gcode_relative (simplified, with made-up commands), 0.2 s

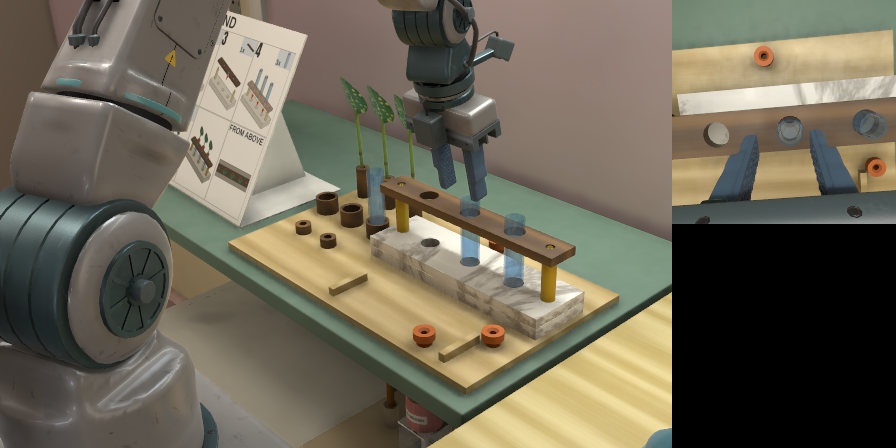R 612 150 151, 21 0 -98, -2 -100 0, 41. Camera -135 -553 624, 55 70 -45, 77 -64 -7

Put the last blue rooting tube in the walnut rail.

G91 G1 X-2.3 Y34.5 Z9.7
